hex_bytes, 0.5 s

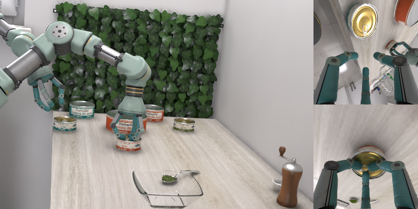R -47 491 1588, -3 99 -14, 98 6 20, 16, tips 0 -17 132, 12 7 130, -15 9 133. L -326 416 1689, 53 80 -29, 76 -30 57, 44, tips 0 30 146, 25 -15 146, -26 -15 147. Camera 523, 2 22 98, 100 -10 0

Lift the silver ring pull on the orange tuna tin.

8037FA8088C46AB7FDFCD8008197EF7E57F97E08197F27D58068007FA800800800B1D800800800800800800800800800
